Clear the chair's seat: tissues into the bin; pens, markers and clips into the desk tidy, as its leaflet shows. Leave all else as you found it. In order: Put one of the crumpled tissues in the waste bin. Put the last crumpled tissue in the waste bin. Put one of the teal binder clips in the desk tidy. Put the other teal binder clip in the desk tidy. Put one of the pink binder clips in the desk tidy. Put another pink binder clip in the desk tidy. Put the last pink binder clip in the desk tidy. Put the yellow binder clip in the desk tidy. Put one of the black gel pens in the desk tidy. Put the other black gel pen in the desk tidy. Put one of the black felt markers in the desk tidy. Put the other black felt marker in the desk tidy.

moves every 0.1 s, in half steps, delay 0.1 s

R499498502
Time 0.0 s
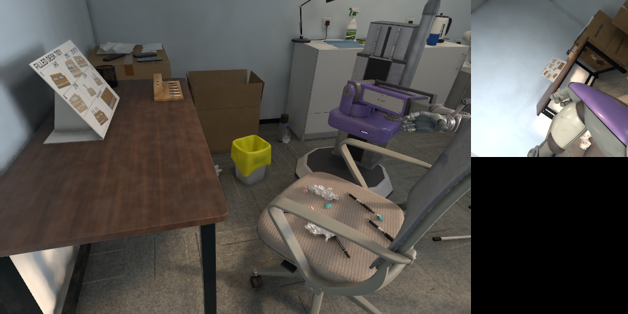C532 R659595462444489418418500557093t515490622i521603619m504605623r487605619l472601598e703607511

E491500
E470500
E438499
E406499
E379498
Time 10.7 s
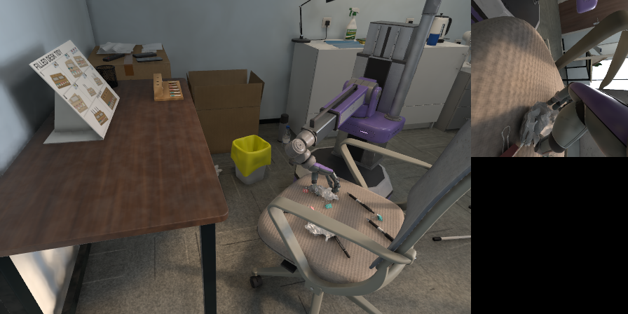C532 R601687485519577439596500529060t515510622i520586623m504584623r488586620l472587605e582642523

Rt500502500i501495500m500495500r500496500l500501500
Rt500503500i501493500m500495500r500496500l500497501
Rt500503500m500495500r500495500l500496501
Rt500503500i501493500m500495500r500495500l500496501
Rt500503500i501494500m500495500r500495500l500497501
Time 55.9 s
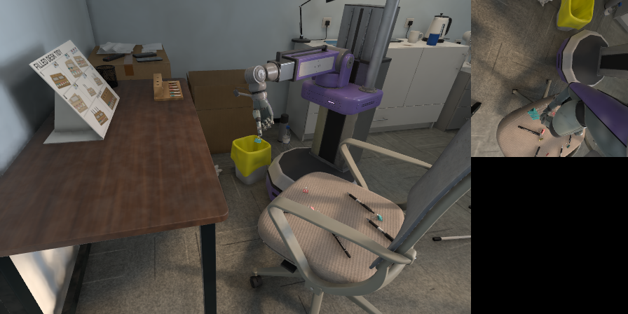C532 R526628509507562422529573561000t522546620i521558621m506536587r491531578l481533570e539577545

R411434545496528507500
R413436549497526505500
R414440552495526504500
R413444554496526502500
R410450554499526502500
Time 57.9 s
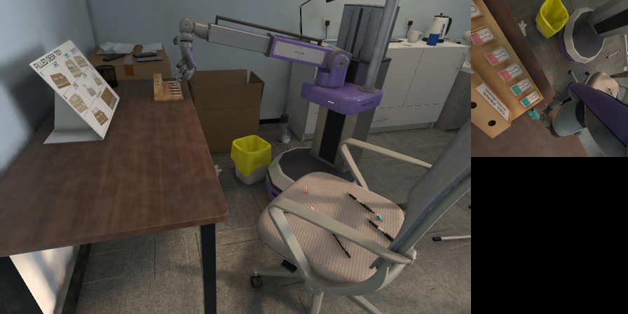C532 R435596574448562442568572516000t522546620i521558621m506536587r491531578l481533570e469548598

hold
R503498499
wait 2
R502498501
hold
R504498500
hold
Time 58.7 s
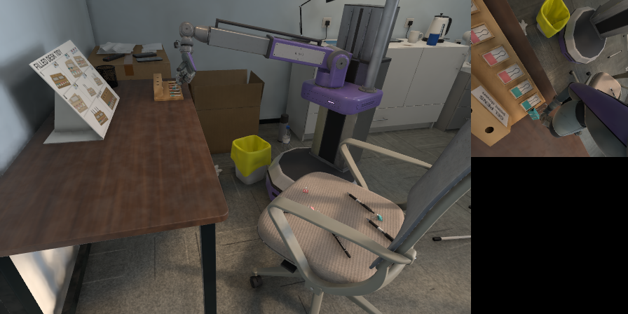C532 R435600574447562442567572516000t522546620i521558621m506536587r491531578l481533570e469551599

hold
hold
R497504505496500500500
R493510508490500497500
R490516508489498496500
R491520508489498496500
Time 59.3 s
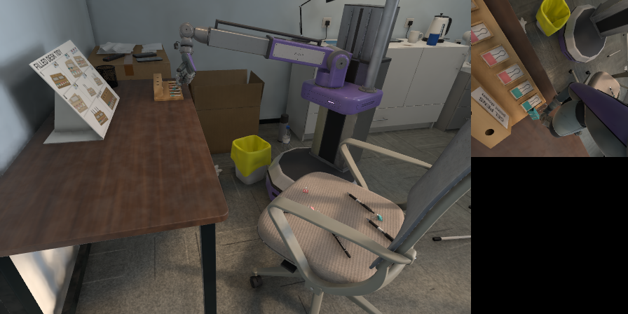C532 R434601575448561440568572514000t522546620i521558621m506536587r491531578l481533570e468553601

R490524508489498496500
R490526508489498496500
R493520508488500493500
R496510507485502489500
R497504505
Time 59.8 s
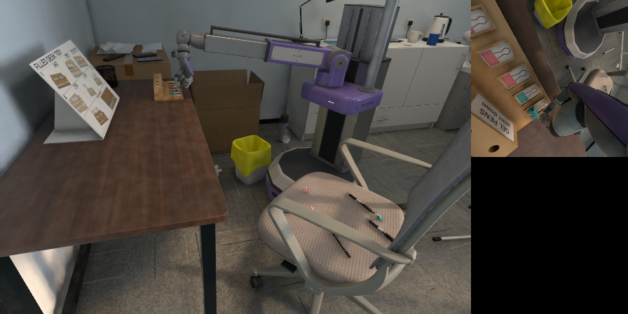C532 R431607577452557433572569507000t522546620i521558621m506536587r491531578l481533570e463560607

hold
R500500500
R499500502504500505500
R503500499512498512500
R507502495517498515500
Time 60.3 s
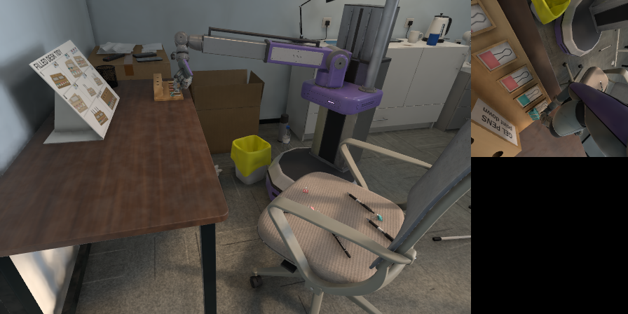C532 R431608577452556432573568505000t522546620i521558621m506536587r491531578l481533570e461562609

R506504494519500516500
R507502495517500515500
R505502496510500511500
Rt500498500
hold
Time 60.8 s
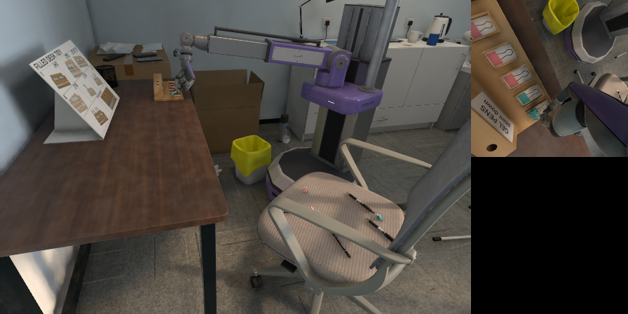C532 R432609576446558439564576516000t522546620i521557621m506536587r491531578l481533570e468561602

Rt500497499
Rt503492501i500503501
Rt503491501i499503500
Rt503488502
Rt499496501i500505501
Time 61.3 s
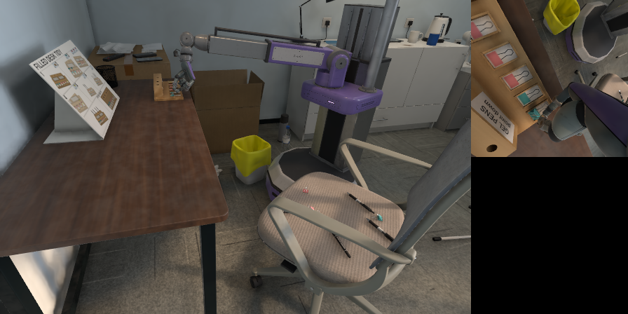C532 R432610576446558439564576516000t523536622i521557621m506536587r491531578l481533570e468561602

Rt497501500i500503501
Ri500501501
Ri501500500
Rt499501500i500501500
Ri500503501
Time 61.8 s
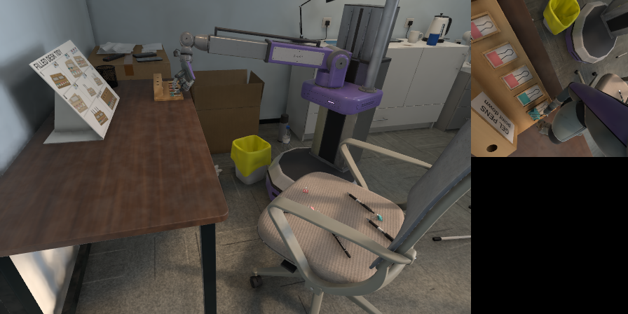C532 R432610576446558439564576516000t521533622i521560622m506536587r491531578l481533570e468561602

Ri500500501
Ri500501500
Ri500502500
hold
R504494505
R519480518i500501500
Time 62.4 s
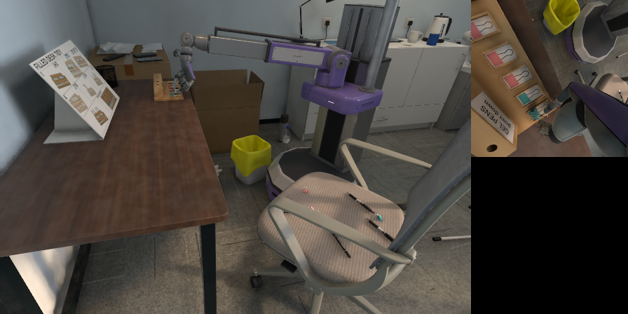C532 R432610576446558439564576516001t521534622i521563623m506536587r491531578l481533570e468561602

R536470526500498500500
R556482491500488500500
R569502445502478501500
R575518419503474502500
R577526408503470502500
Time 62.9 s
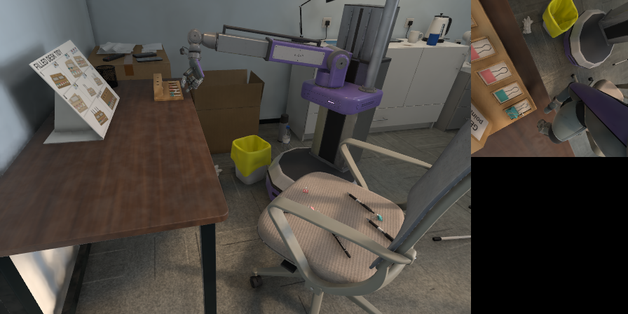C532 R445607571452558434561576523002t521534622i521564623m506536587r491531578l481533570e478558600

R577530408504470500500
R577530411504470500500
R582528416502470501500
R587528419502470501500
R589528422502470501500
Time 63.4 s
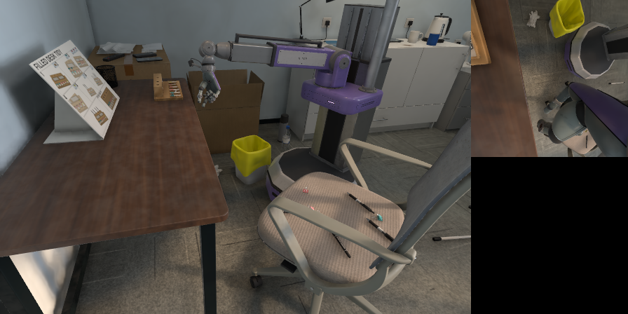C532 R467615547470560426550576541002t521534622i521564623m506536587r491531578l481533570e493565579

R592528426502468501500
R594528430502468501500
R597528434502468501500
R597528434502466501500
R596528435502464501500
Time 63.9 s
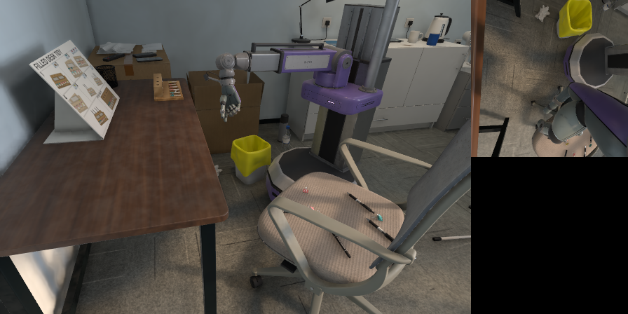C532 R494624526492562422534575556002t521534622i521564623m506536587r491531578l481533570e512571562

R595530433502464501500
R594534430502464501500
R591534431502462501500
R593534432502460501500
R594536434503460499500
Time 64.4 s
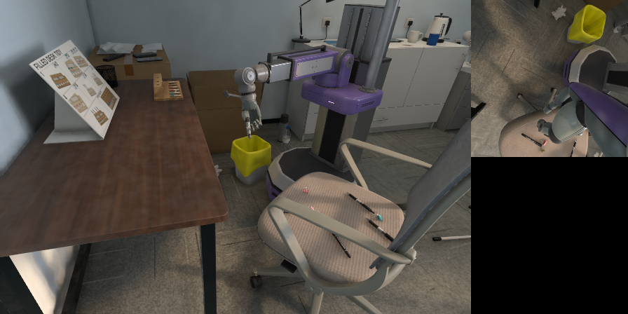C532 R521633507518564425512574566002t521534622i521564623m506536587r491531578l481533570e530579544

R596536438501460498500
R599536442501460498500
R603534447502460501500
R603534451502460501500
R605536450503460499500
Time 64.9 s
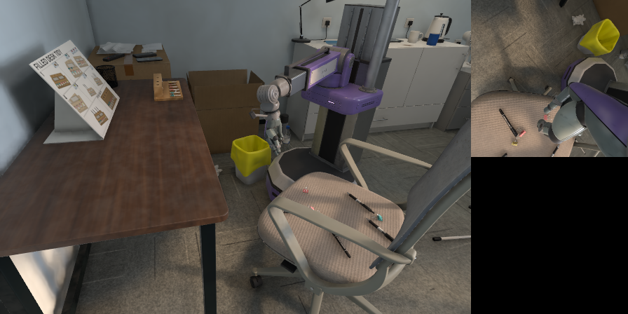C532 R549644491544565438486573567002t521534622i521564623m506536587r491531578l481533570e548587526

R605536448501460498500
R602534444500458500500
R597532436500458500500
R595534433500458500500
R596534431500458500500
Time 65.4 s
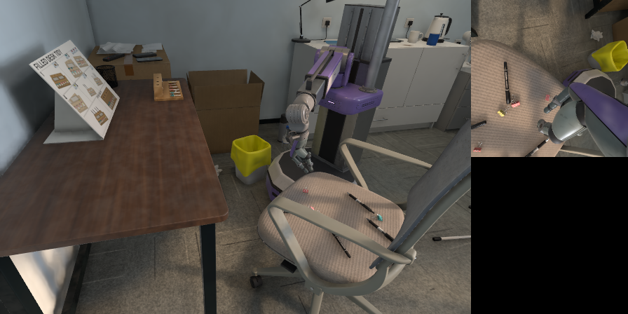C532 R578654476564567461461572558002t521534622i521564623m506536587r491531578l481533570e568595507

R598532435498458499500
R603534438498460499500
R603534442497462501500
R605534448497462501500
R608534454500462500500
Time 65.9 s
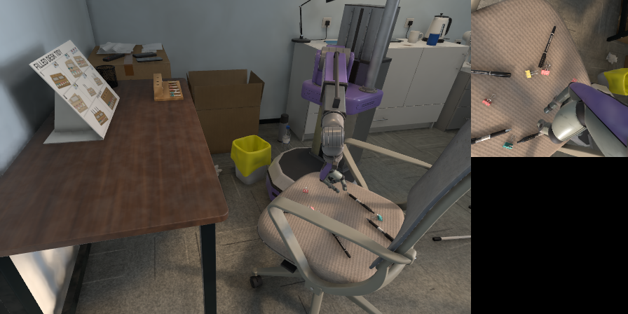C532 R606664459573567488441571538002t521534622i521564623m506536587r491531578l481533570e590604484

R608536461501464498500
R599536470498468499500
R575540483498480499500
R544540496
R518524501
